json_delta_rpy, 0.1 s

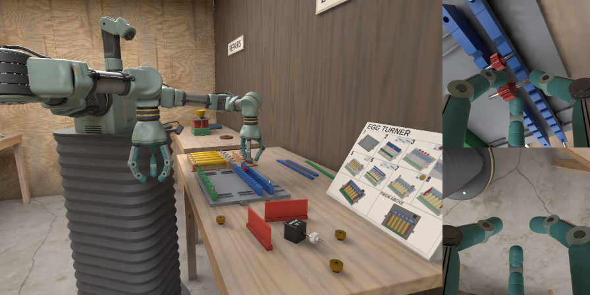R 340 -297 164, 0 -1 -100, 43 -90 1, 37, tips 0 -26 146, 23 13 147, -23 13 147. L 509 217 91, -1 0 -100, 86 51 -1, 27, tips 0 26 146, 18 -9 148, -17 -9 147. Base. Camera 728 -919 387, -29 93 -21, 96 29 -2

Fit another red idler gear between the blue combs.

{"left": {"position": {"x": 1.0, "y": -3.4, "z": -5.9}, "grip": 0.09}}
